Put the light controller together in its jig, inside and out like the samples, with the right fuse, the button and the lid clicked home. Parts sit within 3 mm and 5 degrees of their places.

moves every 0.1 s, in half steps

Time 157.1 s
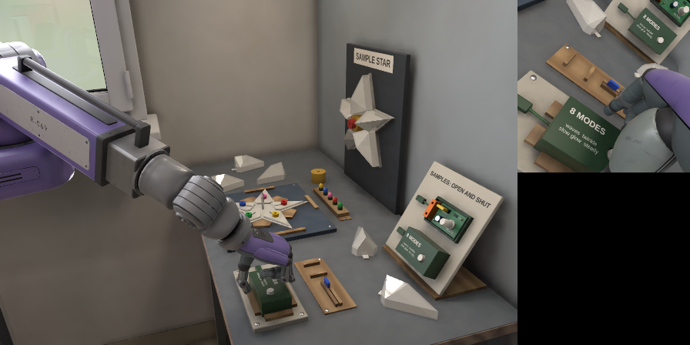C523 R497623414499600507596500528043t515504622i515590622m506536586r491531578l482532570e451566412

R499478502
R500486500
hold
hold
hold
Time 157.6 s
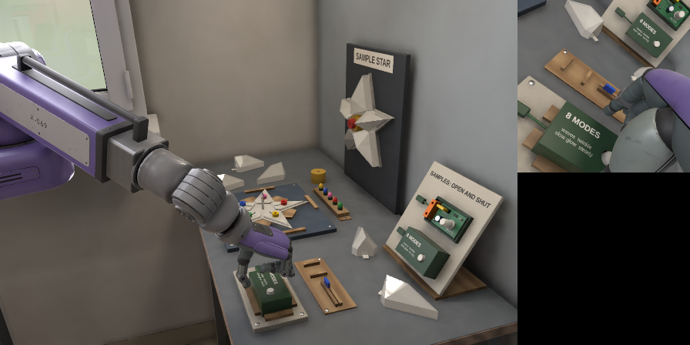C523 R497621414498600507596500528043t515504622i515590622m506536586r491531578l482532570e451563412

R496472500504500502500t500503500i500497501
R491446500512500504500t500504500i500495501
R481438497528500508500
R474444493541500513500t500503500
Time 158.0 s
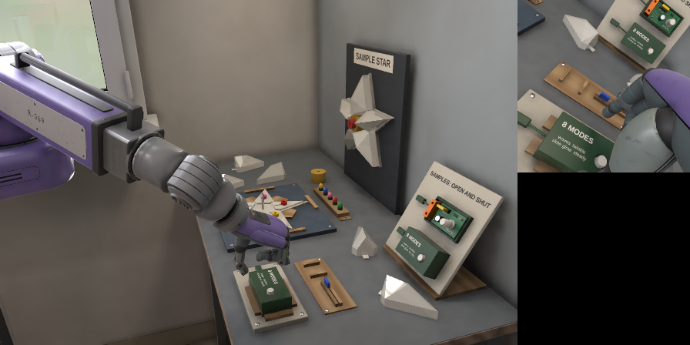C523 R495614414497599512596500528039t515507622i515586623m506536586r491531578l482532570e451557408

R471452491551500516500
R468462492555500516500
R468472492555500516500i500496500
R470476493551500514500t500498500i499500500
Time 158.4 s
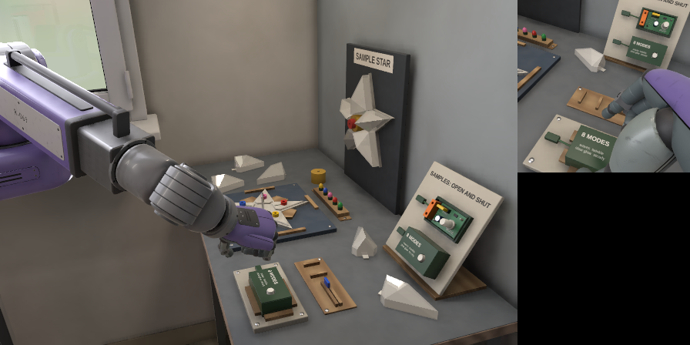C523 R489605414487588545596500527036t515509622i515585623m506536586r491531578l482532570e450557394

R475482496543498514500t500498500i499500500
R481488497531498510500t500501500i499502500
R489494499518500505500i500501500
hold
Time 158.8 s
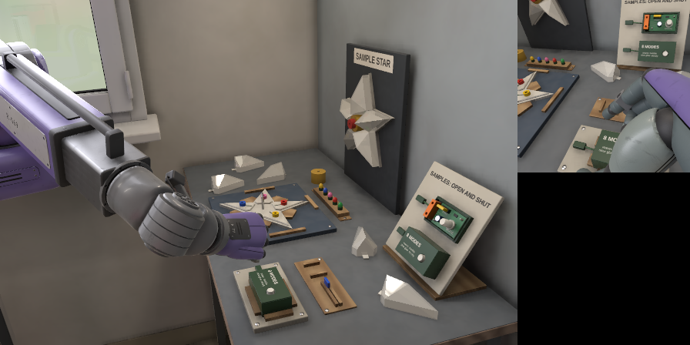C523 R484601414481571567596500528036t515509622i515585623m506536586r491531578l482532570e450561386

hold
hold
hold
hold
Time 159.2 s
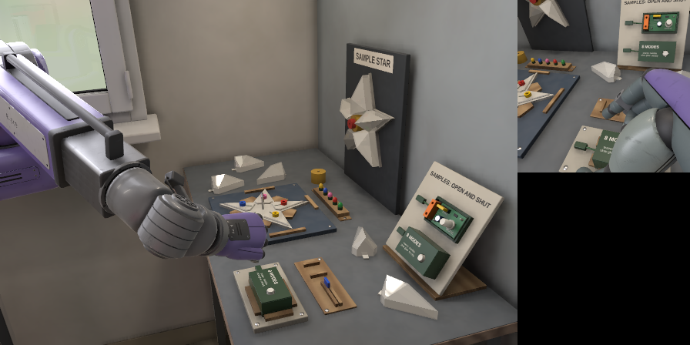C523 R484601414481571568596500528035t515510622i515585623m506536586r491531578l482532570e449561386

hold
hold
hold
hold
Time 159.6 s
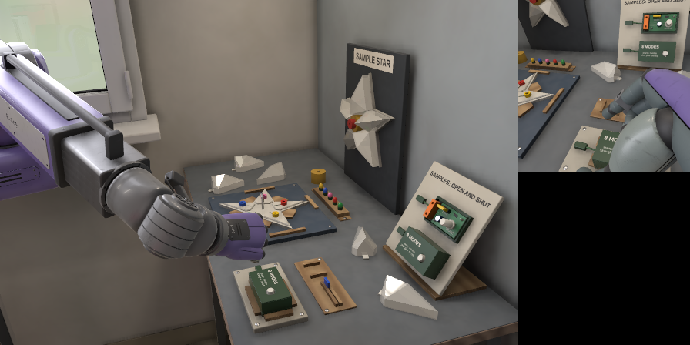C523 R484601414481571568596500528035t515510622i515585623m506536586r491531578l482532570e450561386

done
